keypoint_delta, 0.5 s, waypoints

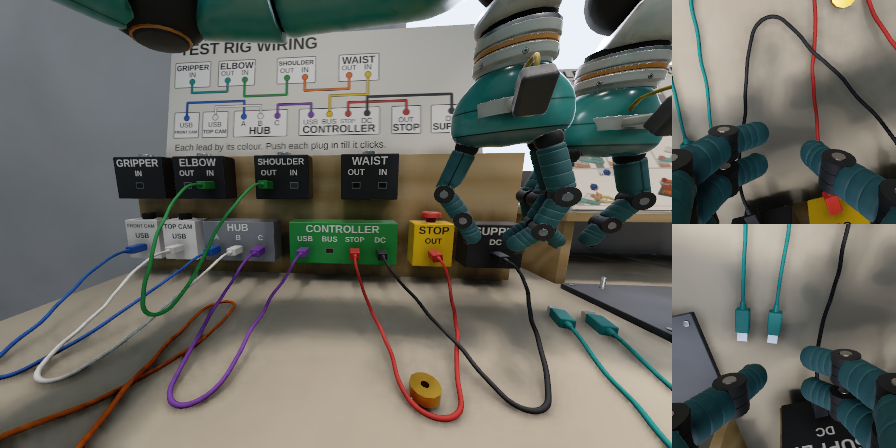R 279 53 261, 1 99 13, -97 -2 24, 21, tips 0 -20 146, 12 19 147, -12 19 146. L 165 46 231, 7 99 9, -88 2 47, 20, tips 0 19 145, 12 -18 147, -12 -18 146. Base. Head 0 9. Camera 171, 0 16 99, 100 0 0

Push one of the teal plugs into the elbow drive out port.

R499500500505500499497500501t500499500i500500499m500501500 L499500500497500502505500498t500500500i500500500m500500500 B508500455
